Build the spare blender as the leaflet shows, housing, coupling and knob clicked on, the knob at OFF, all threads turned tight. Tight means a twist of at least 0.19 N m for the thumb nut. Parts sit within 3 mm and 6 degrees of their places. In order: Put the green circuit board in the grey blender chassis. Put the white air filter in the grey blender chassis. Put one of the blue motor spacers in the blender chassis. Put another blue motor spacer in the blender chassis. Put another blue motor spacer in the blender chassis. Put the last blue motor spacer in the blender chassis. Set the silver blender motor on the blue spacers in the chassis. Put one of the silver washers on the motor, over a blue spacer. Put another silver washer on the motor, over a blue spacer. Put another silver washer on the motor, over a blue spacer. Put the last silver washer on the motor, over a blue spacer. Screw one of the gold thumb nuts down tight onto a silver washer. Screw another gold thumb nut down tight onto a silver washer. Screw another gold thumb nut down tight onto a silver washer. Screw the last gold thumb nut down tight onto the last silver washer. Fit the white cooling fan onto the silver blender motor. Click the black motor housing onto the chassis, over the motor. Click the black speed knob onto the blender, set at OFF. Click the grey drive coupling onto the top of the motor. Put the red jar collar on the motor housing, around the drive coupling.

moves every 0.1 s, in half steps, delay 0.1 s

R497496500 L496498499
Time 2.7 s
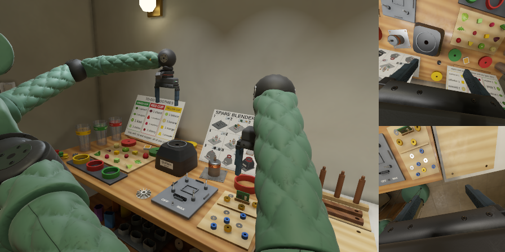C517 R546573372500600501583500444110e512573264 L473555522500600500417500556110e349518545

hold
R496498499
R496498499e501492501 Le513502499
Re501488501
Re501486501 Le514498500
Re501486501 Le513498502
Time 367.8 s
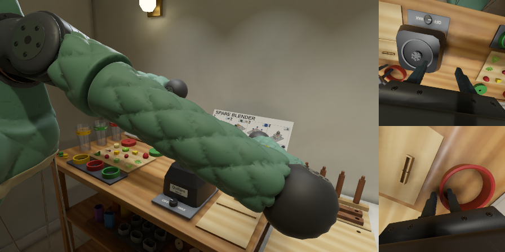C517 R569630450500600500484500599026e542554327 L486584458501600500420501560076e375516521

L413498554
L424498549
L437500540
L453506530
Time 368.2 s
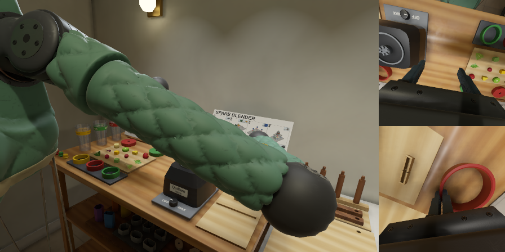C517 R569630450500600500484500599005e542554327 L468584470501600500420501560080e356516530

R498498496 L469512518
L484514508
L494510501
hold
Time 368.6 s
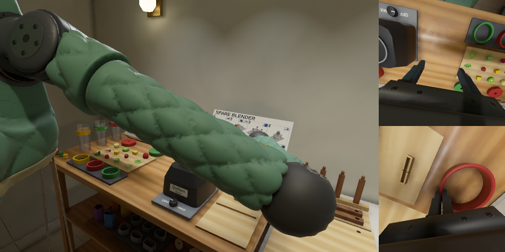C517 R569630450500600500484500599005e542554327 L461586475501600500420500560080e349517532

hold
hold
R496484497
R496464497
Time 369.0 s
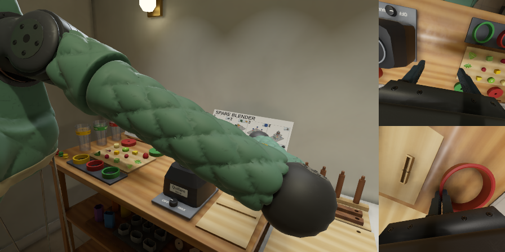C517 R569630450500600500484500599005e542554327 L461587475500600500420500560080e349517532

R496432497
R494406496
R488388495e513470500
R484386495e512476501
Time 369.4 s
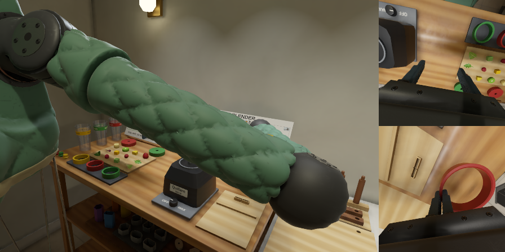C517 R569615450500600500484500599005e544548326 L461587475500600500420500560080e349517532

R473384491e509480500
R461394488e505486502
R438410484e499496494
R415434477
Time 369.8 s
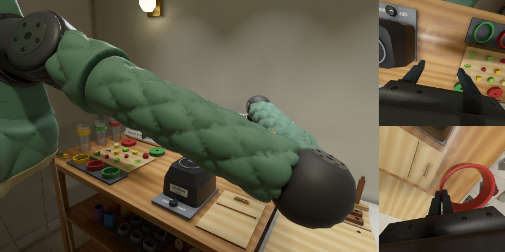C517 R563593448500600500484500599005e544545323 L461587475500600500420500560080e349517532

R399462472
R389484470
R386496467e487512482
R388498468e499478480
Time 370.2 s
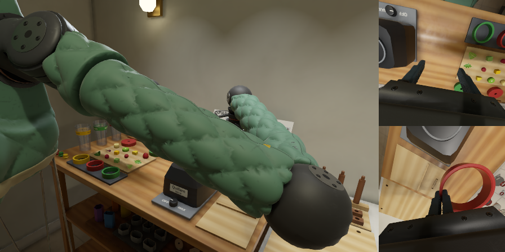C517 R542586442500600500484500599005e540550318 L461587475500600500420500560080e349517532

R388500468e503472483
R388498468e499488489
R396498471
R407502475
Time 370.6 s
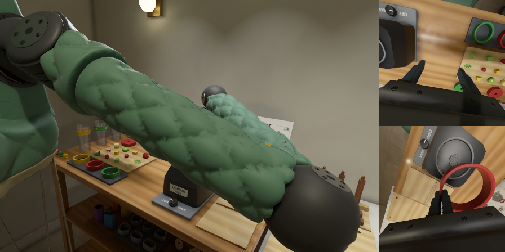C517 R519586436500600500484500599005e539548313 L461587475500600500420500560080e349517532

R430514481
R456524488
R477526494
R489518496
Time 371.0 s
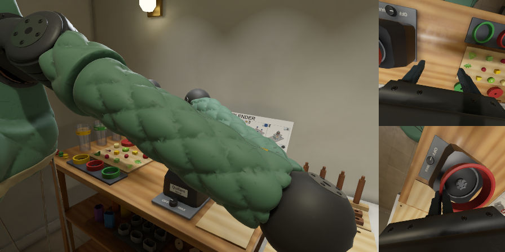C517 R507590433500600500484500599005e537550312 L461587475500600500420500560080e349517532

R496508497
hold
hold
hold
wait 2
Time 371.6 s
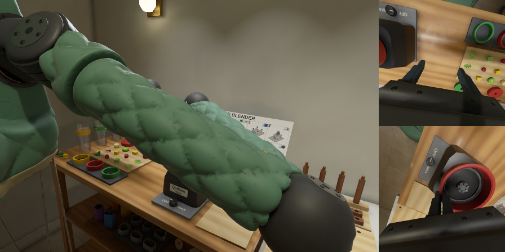C517 R506592433500600500484500599005e537551311 L461587475500600500420500560080e349517532

hold
R497498499
R498502501
R498504501
R500504500
R499506498
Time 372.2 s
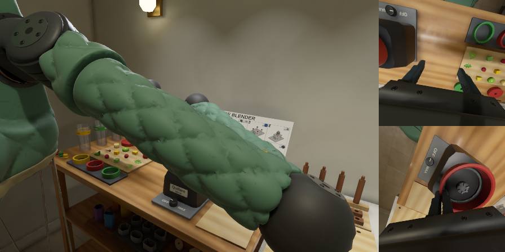C517 R507593433500600500484500599005e537551311 L461587475500600500420500560080e349517532

R497506499
R497506499
R497504499
R497502499
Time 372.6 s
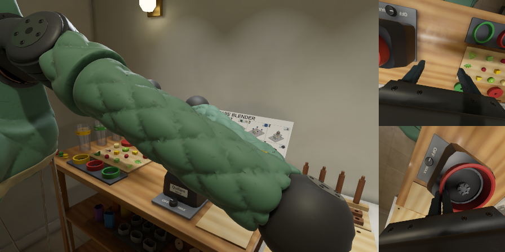C517 R507595433500600500484500599005e537551311 L461587475500600500420500560080e349517532

hold
R498500496
hold
hold
R497496499
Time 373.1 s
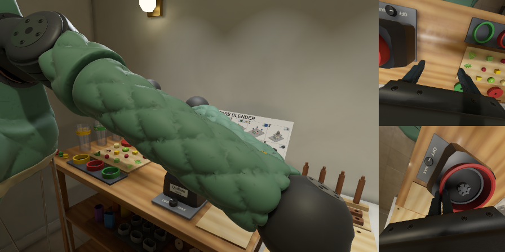C517 R507596433500600500484500599005e536551311 L461587475500600500420500560080e349517532

hold
hold
hold
R496496497500500500510
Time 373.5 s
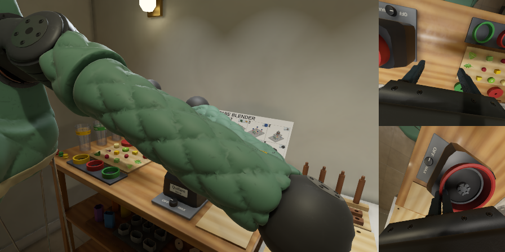C517 R507596433500600500484500599005e537551311 L461587475500600500420500560080e349517532

hold
hold
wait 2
R499490498
R496480497
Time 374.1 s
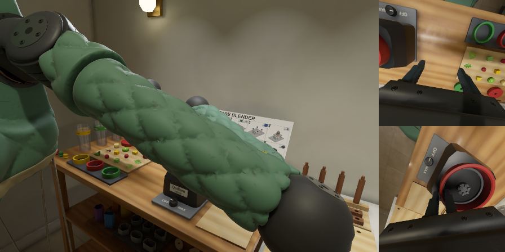C517 R507596433500600500484500599015e536551311 L461587475500600500420500560080e349517532

R498456496
R504432494
R527438478
R557460458
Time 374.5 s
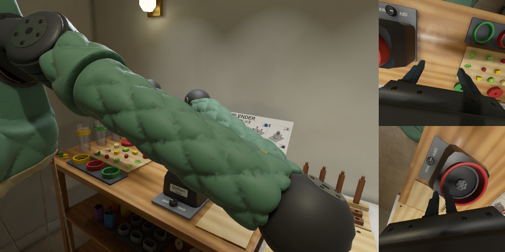C517 R507588433500600500484500599015e537551311 L461587475500600500420500560080e349517532

R580484440
R584496436499500498540e450520440
R585500438499500498540e456510448
R582500444499500498540e463508458 L497498499
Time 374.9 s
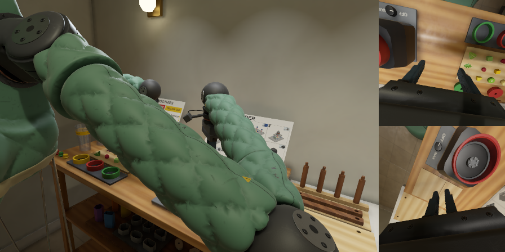C517 R522583422499600500484500599015e526557300 L461587475500600500420500560080e349517532

R574502447499500498540e470508466
R565502455499500498540e478502473
R551504463499500498540
R535510471499500498540
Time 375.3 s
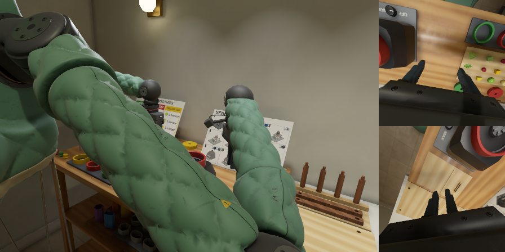C517 R538583412500600500483500599028e518559291 L461587475500600500420500560080e349518532

R518514482499500498531
R507512492
R501506497
hold
